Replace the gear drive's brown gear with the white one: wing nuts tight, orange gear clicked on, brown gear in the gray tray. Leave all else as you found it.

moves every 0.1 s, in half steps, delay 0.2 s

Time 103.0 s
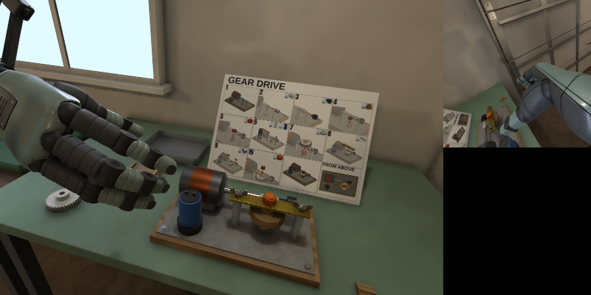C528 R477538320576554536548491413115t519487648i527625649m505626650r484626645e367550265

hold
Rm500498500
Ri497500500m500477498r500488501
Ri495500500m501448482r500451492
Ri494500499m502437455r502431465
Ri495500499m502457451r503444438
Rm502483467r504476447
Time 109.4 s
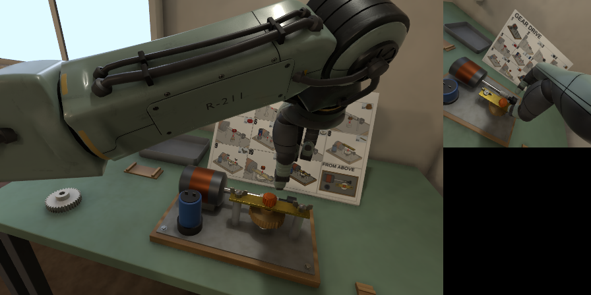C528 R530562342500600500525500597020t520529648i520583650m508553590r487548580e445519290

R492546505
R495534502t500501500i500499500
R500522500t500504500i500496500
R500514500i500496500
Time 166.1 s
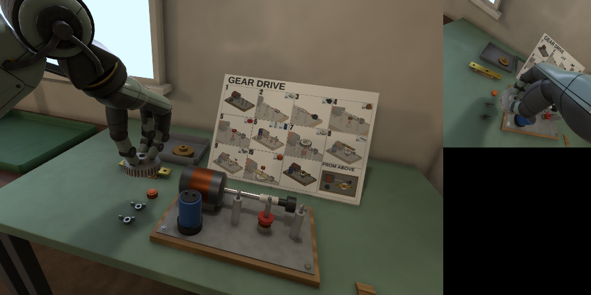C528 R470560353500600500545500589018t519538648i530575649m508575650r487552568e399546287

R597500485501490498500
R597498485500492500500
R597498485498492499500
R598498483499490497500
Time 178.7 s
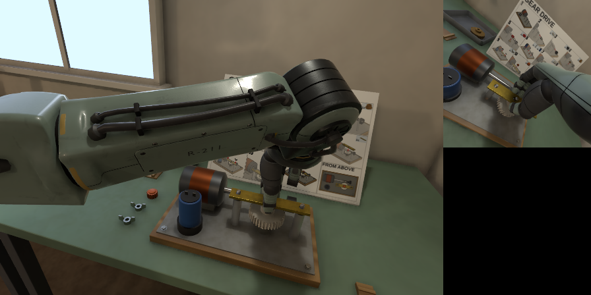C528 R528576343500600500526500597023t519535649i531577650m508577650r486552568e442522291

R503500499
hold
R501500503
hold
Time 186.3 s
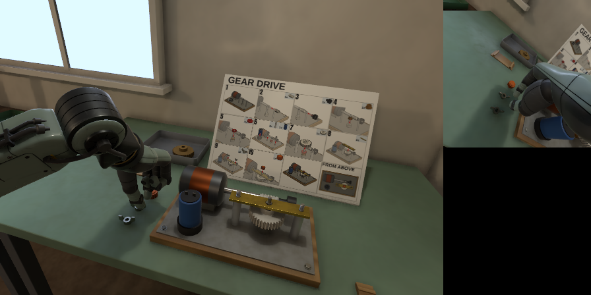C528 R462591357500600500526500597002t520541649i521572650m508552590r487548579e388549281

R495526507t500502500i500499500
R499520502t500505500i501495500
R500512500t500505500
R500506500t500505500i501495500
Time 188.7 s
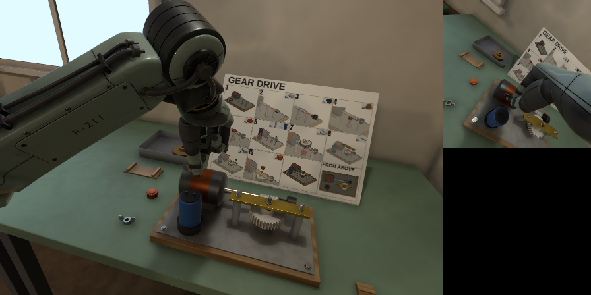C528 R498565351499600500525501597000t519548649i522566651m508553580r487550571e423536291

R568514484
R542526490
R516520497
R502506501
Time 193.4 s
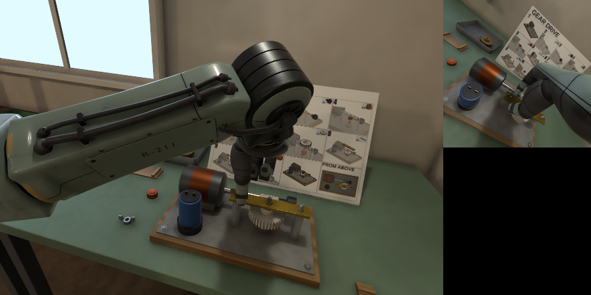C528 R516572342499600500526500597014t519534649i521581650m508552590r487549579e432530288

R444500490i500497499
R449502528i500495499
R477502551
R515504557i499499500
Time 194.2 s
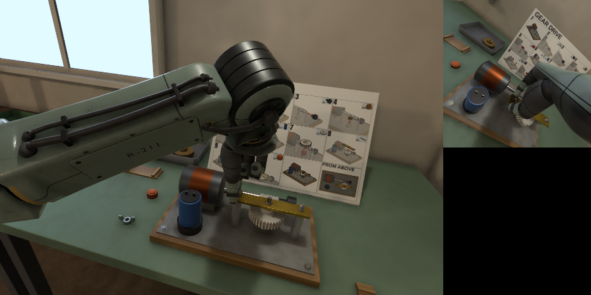C528 R516573345499600500526500597013t519534649i520579650m508552590r487549579e431531290

R474498448
R448500474i500497499
R445502511i500495499
R464502546i500495499
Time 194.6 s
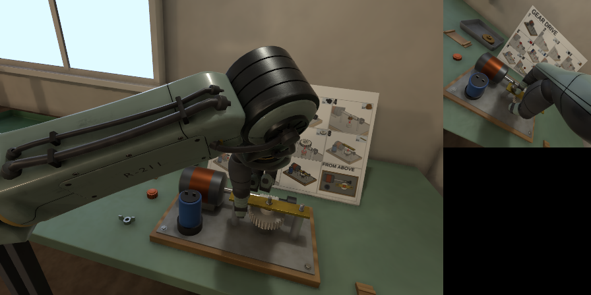C528 R510573337501600501526499596014t519534649i520581651m508552590r487549579e427535285

R498502557i500498499
R536502547
R554502516i499503500
R551500476i499505501
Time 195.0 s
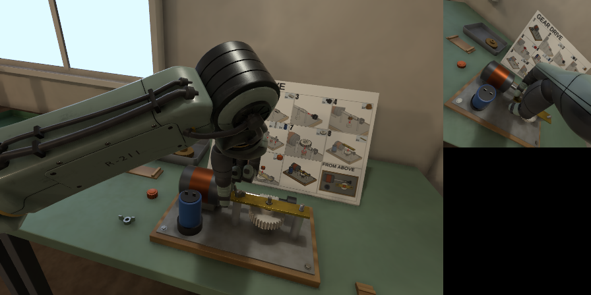C528 R510573346500600500526500597010t519534649i521574649m508552590r487549579e427534289

R528498448i499505501
R488498440i499502501
R459500461
R441502499i500496500
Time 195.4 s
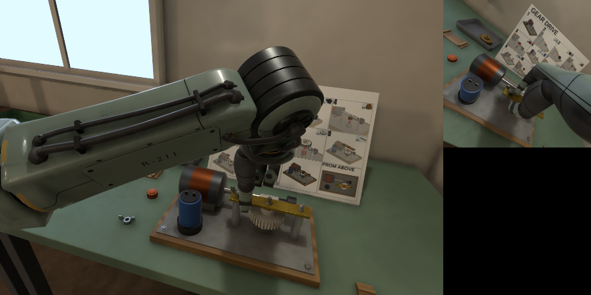C528 R515573338500600501526499597015t519534649i520583651m508553590r487549579e430532286

R454502532i500494499
R483504558i500496499
R519502552
R548502526i499503500
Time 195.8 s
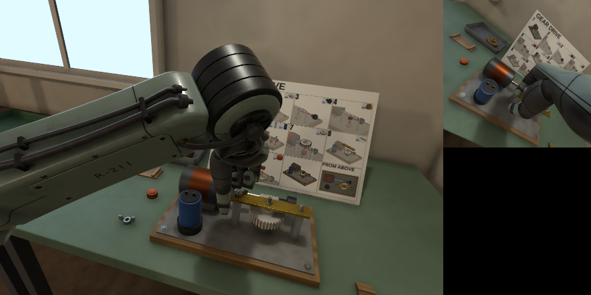C528 R507573343500600501526499596011t519534649i521575650m508552590r487549579e424536288

R553500496
R536498471i499505501
R515498461
R497500463
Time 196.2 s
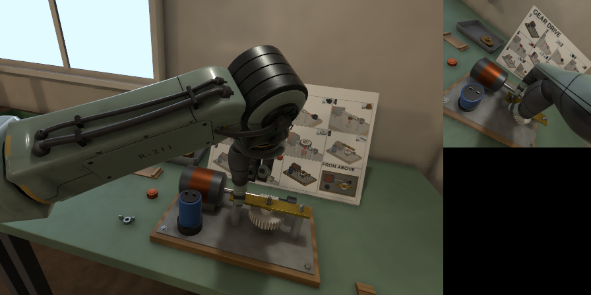C528 R516573344499600500526500597013t519534649i520580650m508553590r487549579e432531289

R487500472
R484500481i500494499
R486502486i501491499
Ri501487498
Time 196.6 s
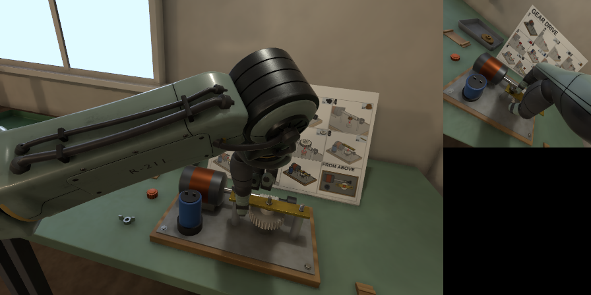C528 R515573338501600501526499597017t519534649i519588651m508553590r487549579e430533286

Ri502485498
Ri502483497
Ri503481496
Ri503480496
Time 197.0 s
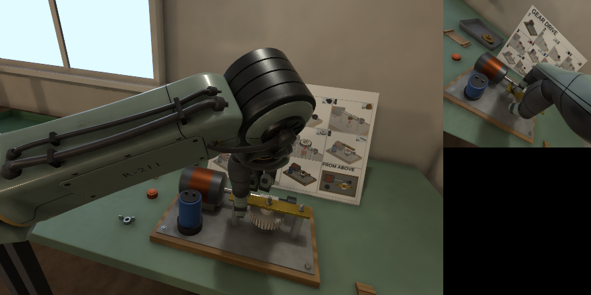C528 R514573338501600501526499596017t519534649i519588651m508552590r487549579e429533286

Ri503479496
Ri503478495
R497498501i503478495
R509494516i503477495
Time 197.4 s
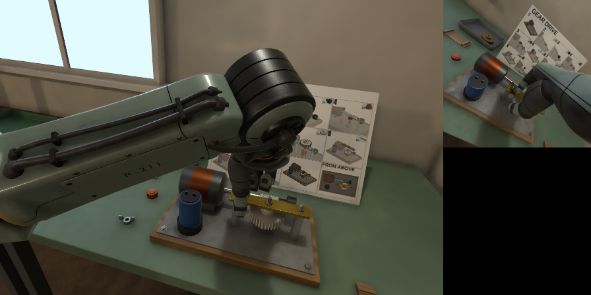C528 R514573338500600501526499596015t519534649i520584651m508552590r487549579e429533286

R502476518501498498500i503479494
R478448509503498492500
R444450503506500489500t500504500i499503501
R422472503509500486500t500505499i498513504
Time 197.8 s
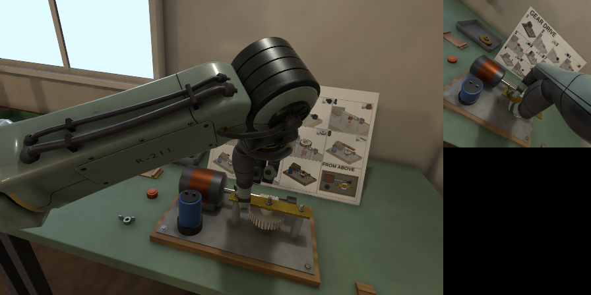C528 R514568341503600501526498597005t519534649i523563645m508552590r487549579e429533288

R409494505510500484500t500506500i498512504
R404502505509500488500t501504499i500501501m500500499
R402502506505498493500t500501500i500502501m499500500
R399502508t500501500i500499500
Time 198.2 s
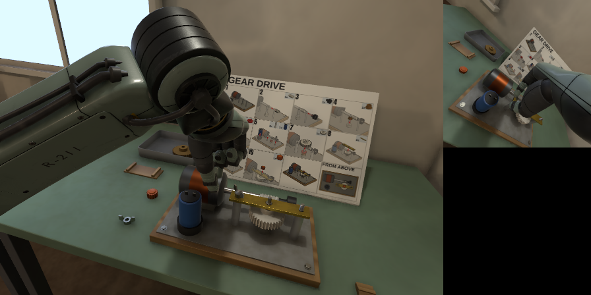C528 R496564343514599508526488596005t520540649i521575650m508553589r487549579e409544283

R398504509498500506500t500501500i500499500
R401506508493500512500t501507498i501493498m500500498r500500498
R407514508491500518500t499500500i500499500m501500500r500499500
R421536507490500520500t499500500i499500500r500500501
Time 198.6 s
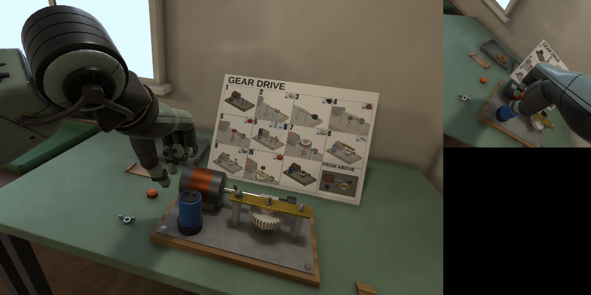C528 R474565344512599507526491596001t520542648i522572649m507553589r487549579e393548280

R440560508492498516500t500504499i500496499m500500499r500500499
R466580505494498511500t500498501i500500501m500500501r500500501
R487588501t500501500i500499500m499500500r500500501
R498580499t500496501i500502501m500500501
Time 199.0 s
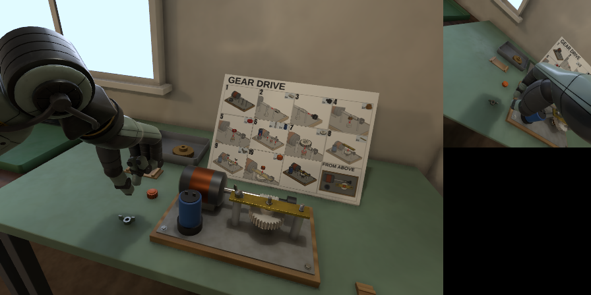C528 R460577345500600500526500597000t520545648i522570649m508552589r487548579e385550278

R501562498
R500530500
R498508499
hold
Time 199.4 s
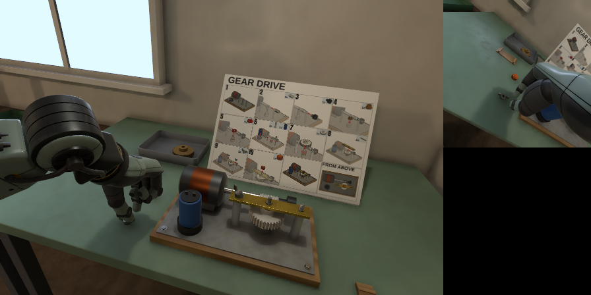C528 R460591345500600500526500597002t520541649i522572650m508552589r487548580e382550277

hold
hold
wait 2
R493510512500498500500
R487520523
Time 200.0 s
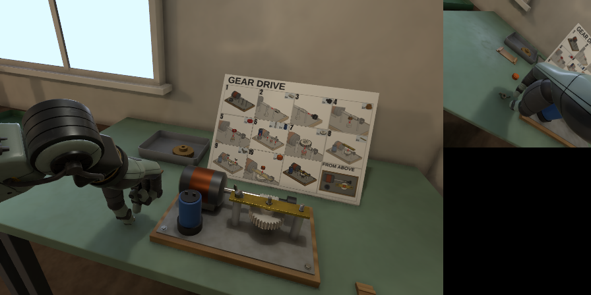C528 R460591345500600500526500597002t520541649i522572650m508552589r487548580e382550276

R489524517500498500500
R495524507t500502500i500498500
R499518502t500505500i500495500
R500512500i500495500
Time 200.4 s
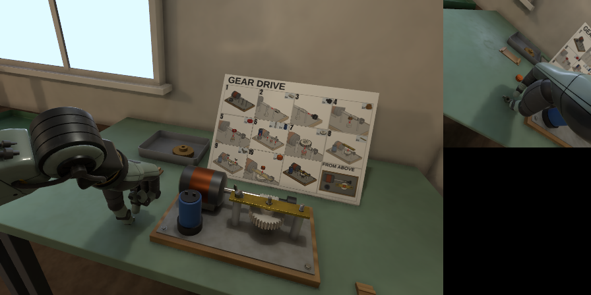C528 R458596349500600500524500597002t520541649i522571650m508552589r487548580e381550277

R500506500t500505500i501494500
R500502500t500504500i501494500
Rt500501499i500498499
Rt500504498i500496498m500500498r500500497
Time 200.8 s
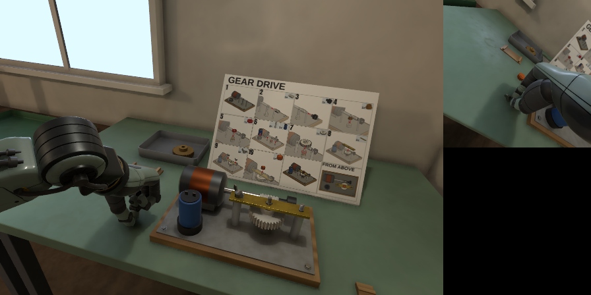C528 R458597349500600500524500597000t520546649i522566651m508552589r487548580e381550276

R500498500i501496498m500500496r500500496
R500476500t501505499i501495499
R500450500m500500496r500500497
R500422500m500500496r500500497
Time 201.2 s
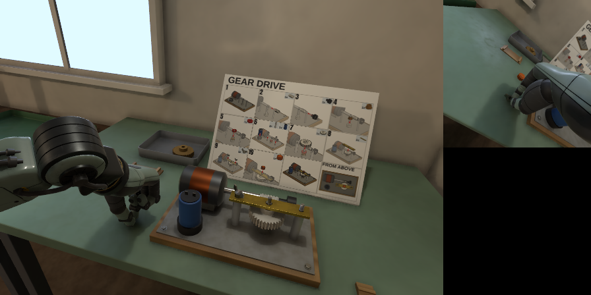C528 R458595349500600500524500597000t520546648i522565650m508553586r487549576e381550276

R502404501m500500496r500501497
R509398499t500506499i501494498m500500497r500501497
R522402498t500507498i501493497m500501497r500501497
R555430495
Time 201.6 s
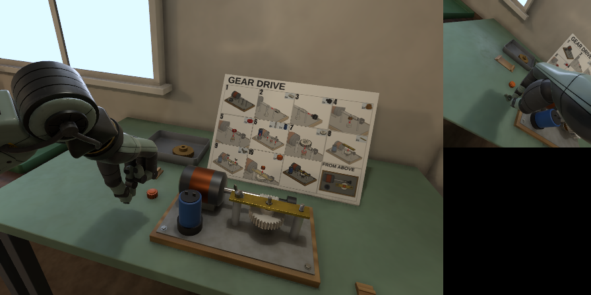C528 R458575349501600501524499597000t520546649i522565651m508553581r487549573e386550279

R586460491i501493498m500500498r500501498
R602482489t501506498
R607494488
R605498488
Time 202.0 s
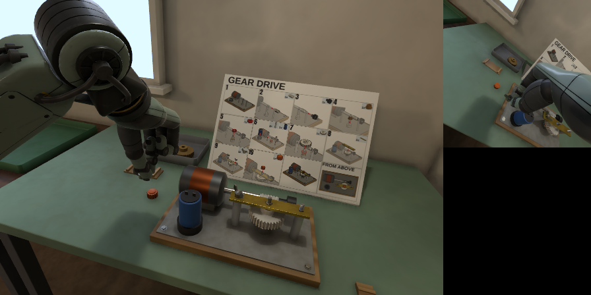C528 R475565347500600500524500597000t520547648i522565651m508553579r487551570e402546285

R605500488499502497500
R604500489
R604498489501502498500
R607498488
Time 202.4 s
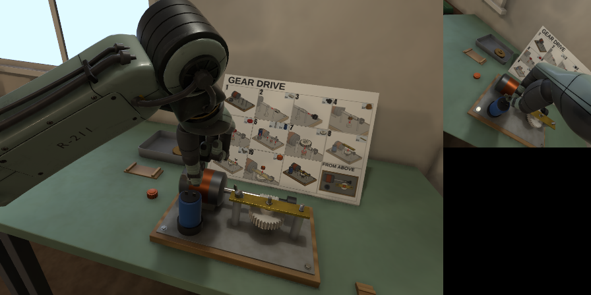C528 R499565344499600500524500597000t520547649i522564651m508553578r487551570e421538288

R604500489
R596500489
R589498490
R582498492
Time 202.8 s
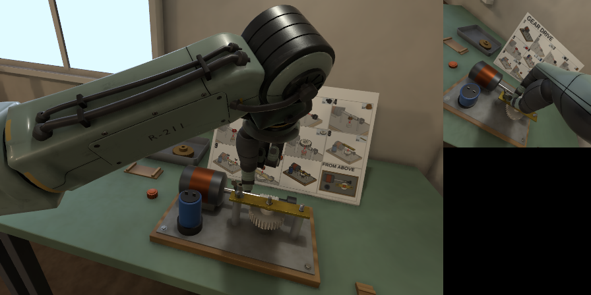C528 R524565341499600500525500597000t520547649i522564651m508553578r487551570e438525289

R570500494499502497500
R562500493
R557502496
R546512496501502496500
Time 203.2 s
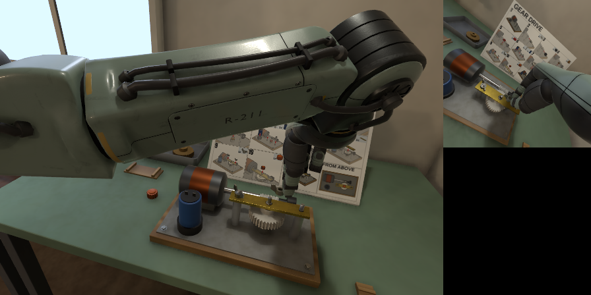C528 R538565340499600500525501597000t520547649i522564651m508553578r487551570e452511290

R533522497
R524522498
hold
R502502501
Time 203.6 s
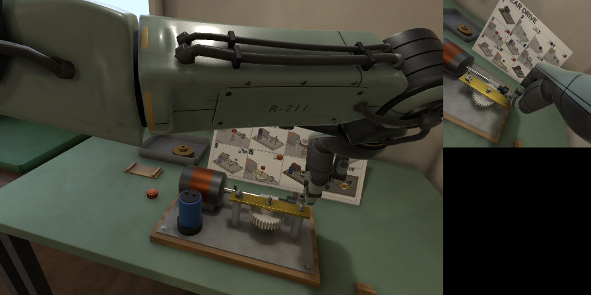C528 R547569339499600500526500597000t520547649i522564651m508553578r487551570e460499291

Rt501505498i501494498
Rt501504499i500496499m500500501r500500501
R500504500m500500502r500499502
R499510502m500500503
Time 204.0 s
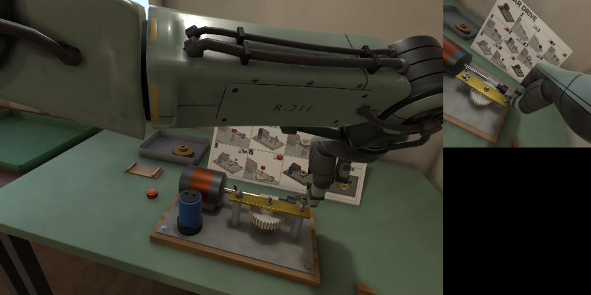C528 R547569339500600500526500596000t520546648i522565651m508553579r487551570e460499291

R499514502r500499502
R499516502
R500512500
R500506500
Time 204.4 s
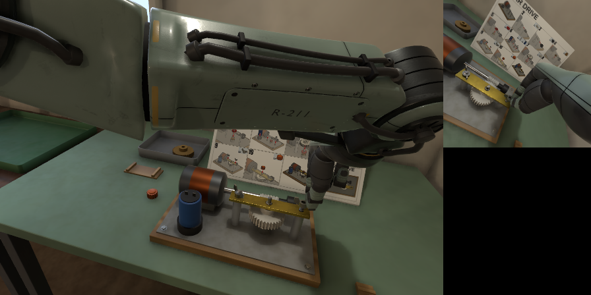C528 R547572339500600500526500596000t520546649i522564651m508553581r487549572e461498291

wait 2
Rt500503499i500498499
Rt500501500i500499500
Rt500499500i500501500
Ri500501500
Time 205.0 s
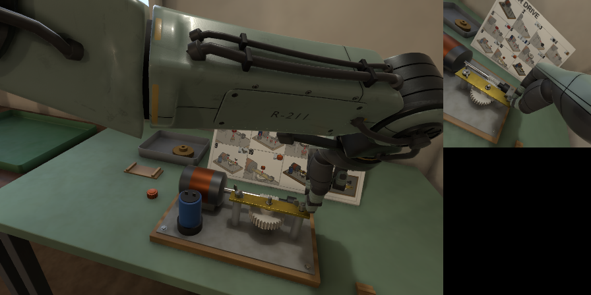C528 R547572339500600500526500596000t520545649i522565651m508553581r487549572e461497291

Rt500499500i500501500
Rt500499500i499503500
Rt501496500i499508500
Rt501492499i499514498m500500504r500499503
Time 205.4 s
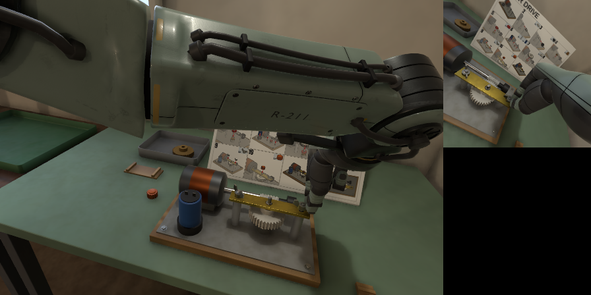C528 R547572340500600500526500596000t519543649i522563651m508553581r487549572e461497291

Rt500489499i497520499m500499506r500499505
Rt500492500i499511500m500500503r500500505
Rt499497500i499503500m500500503r500500504
Ri500497500m500500503
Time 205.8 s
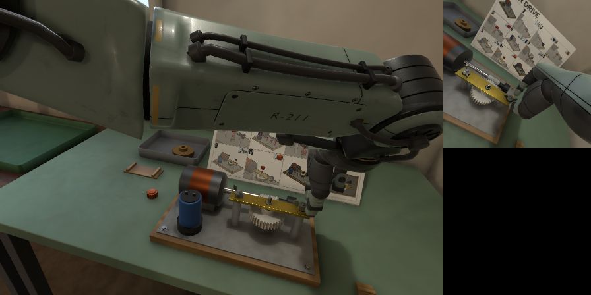C528 R547573339500600500526500596015t520533648i520581650m508552586r487548577e461497291

R498498495t500501500
R491496484
R493496474
R504498467
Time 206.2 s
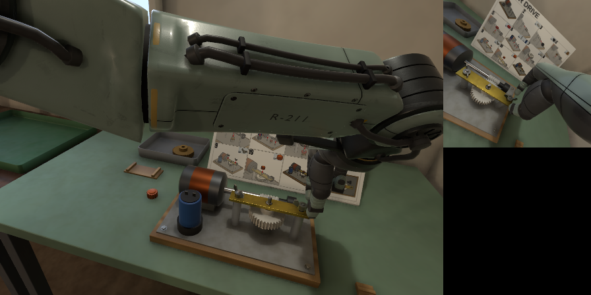C528 R546572338500600500526500596013t519533649i520579650m508552589r487548579e460500290

R506498466
R490500464
R473502464
R457502484i501496499
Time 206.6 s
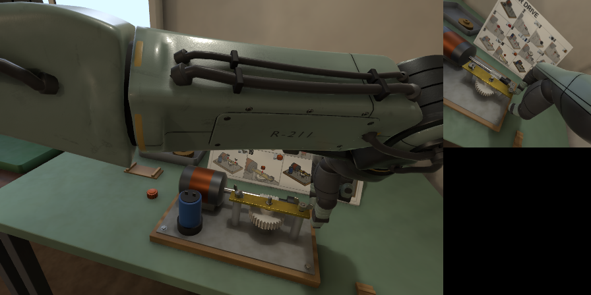C528 R545572331500600500526499596015t519533649i520582651m508552589r487548579e458505286

R446500514i501495499
R463502544
R496504563
R524502549499498502500
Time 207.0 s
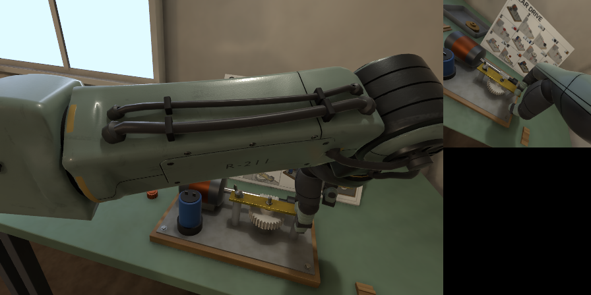C528 R537572334501600500527499596011t519533649i521574649m508552589r487548579e449516286

R537502520i499504501
R541500498i499505501
R537498486i499506501
R525498462i499505501
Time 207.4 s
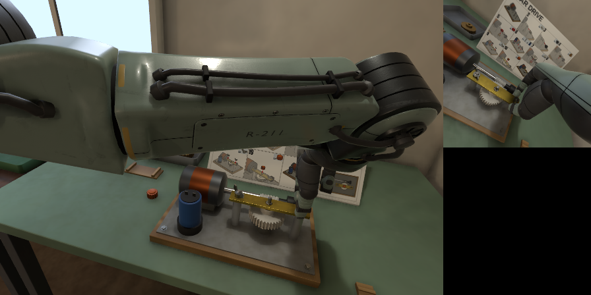C528 R543573338499600500526500597012t519533649i521576649m508552589r487548579e457504290

R509498446i499502501
R489500455
R469502474i500496499
R458502487i500494499
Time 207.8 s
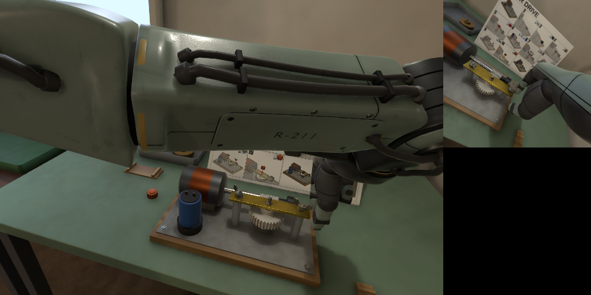C528 R545572329500600501526499597016t519533649i519584651m508552589r487548579e458504285

R456502509i500494499
R458502538i500494499
R482502553
R519504554
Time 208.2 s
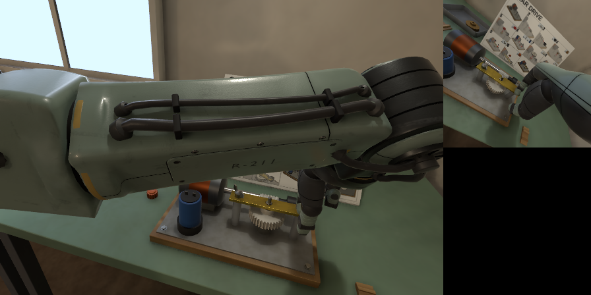C528 R537572331501600500526499596012t519533649i521577650m508552589r487548579e449516286

R538502535i499503500
R538500506i499505501
R538498484i499506501
R532498471
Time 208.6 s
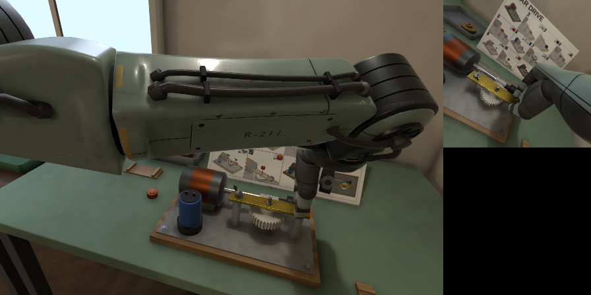C528 R544573338499600500525500597012t520533649i521576650m508552589r487548579e457505290

R512498457i499503500
R490500447
R470502461i500498500
R456502486i500495499
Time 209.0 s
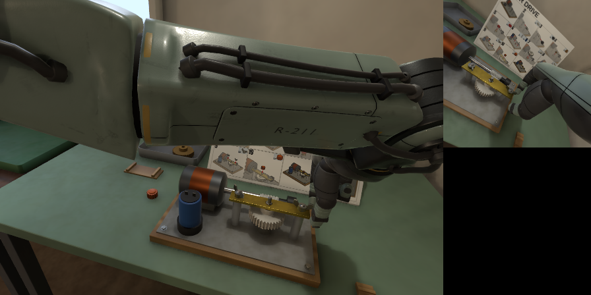C528 R546573331500600500526500597016t520533649i520584651m508552589r487548579e459503286

R451502505i501494499
R462502535i501493499
R482504555
R510504548
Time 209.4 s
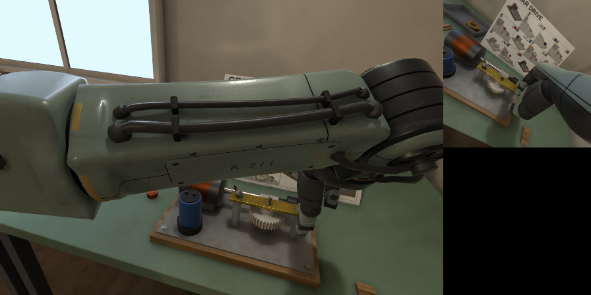C528 R537572331501600500526499596012t520533649i521577649m508552589r487548579e449515286

R533502531i499503501
R542500513i499504501
R540498485i499505501
R537498463i499505501
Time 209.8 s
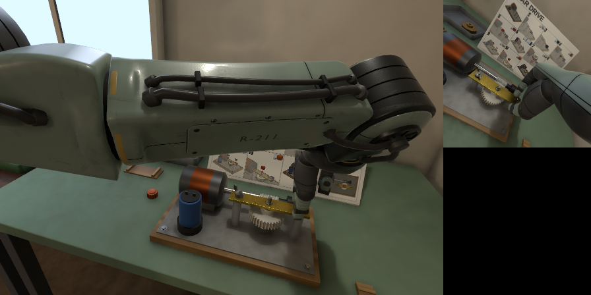C528 R542573339499600500526500597011t520533649i521575650m508552589r487548579e457505290

R518498458i499503500
R491500460
R475504465
R466502477i500496499
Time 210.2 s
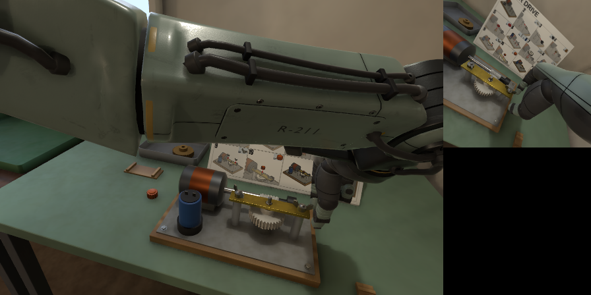C528 R546573331500600500526500597015t520533649i520583651m508552589r487548579e459502286

R453502500i500494499
R450502524
R473502550i500495500
R502502558
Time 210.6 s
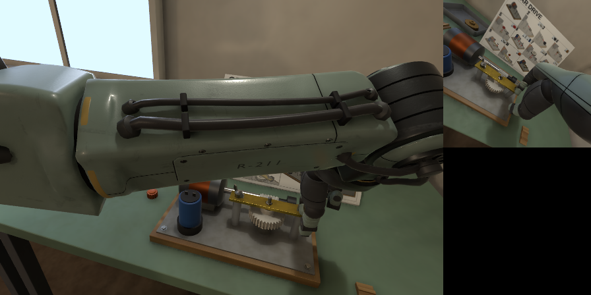C528 R537573332501600500526499596012t520533649i521576649m508552589r487548579e450515285

R527502536
R539502510i499504501
R540500496i499505501
R532498478i499505500
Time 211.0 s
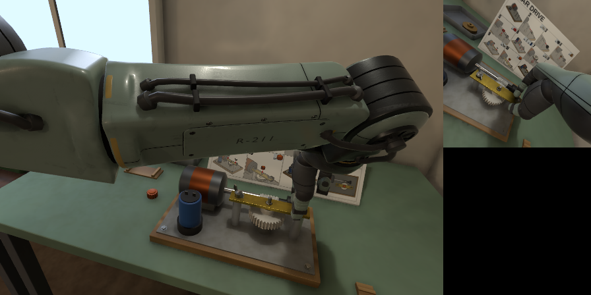C528 R542573338499600500526500597011t520533649i521574650m508552589r487548579e456506290

R520498463i499504500
R506500462
R493500467
R486500475i500495499
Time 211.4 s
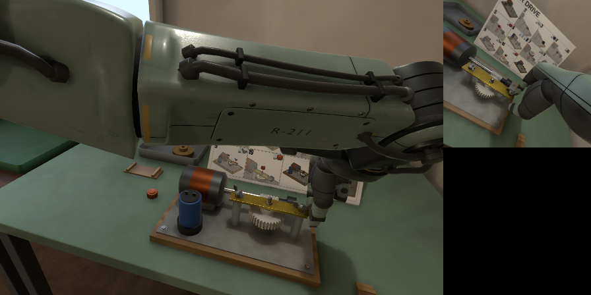C528 R546573333500600500526500597016t520533649i520584651m508552589r487548579e460501287

R485500484i501492499
R486502491i501489498
Ri502486498
Ri502484497
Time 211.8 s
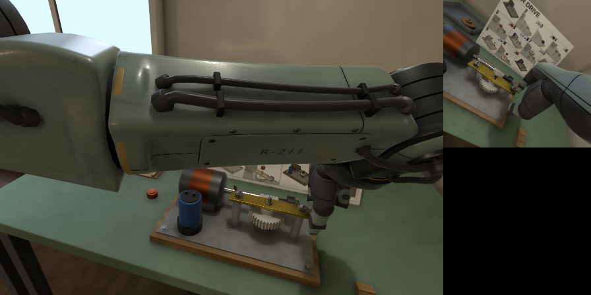C528 R544573330501600501526499596018t520533649i519589651m508552589r487548579e456507285

Ri502482497
Ri503481496
Ri503480496
Ri503479495
